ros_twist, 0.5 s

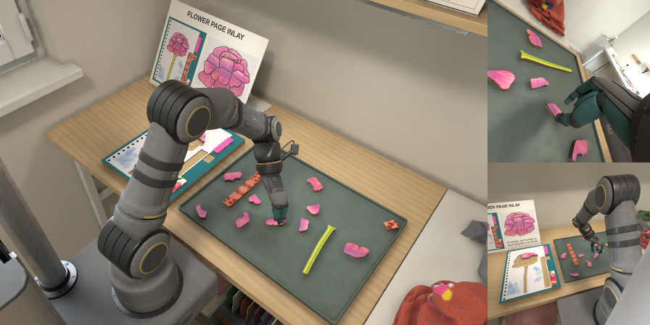R 392 -98 43, -2 -2 -100, -62 -79 3, 13, tips 12 21 105, 13 57 105, 6 37 62. Base. Camera -141 -419 845, 55 44 -71, 64 -77 1

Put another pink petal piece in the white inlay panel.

twist: {linear: {x: -0.003, y: 0.001, z: -0.039}, angular: {x: 0.00, y: 0.00, z: 0.00}}
gripper: {position: 0.009}
thumb: {thumb_x: 0.000, thumb_y: 0.009, thumb_z: 0.000}
index: {index_x: 0.001, index_y: -0.007, index_z: 0.000}
middle: {middle_x: 0.000, middle_y: 0.000, middle_z: 0.000}
cmd_vel: {linear: {x: 0.000, y: 0.000}, angular: {z: 0.000}}
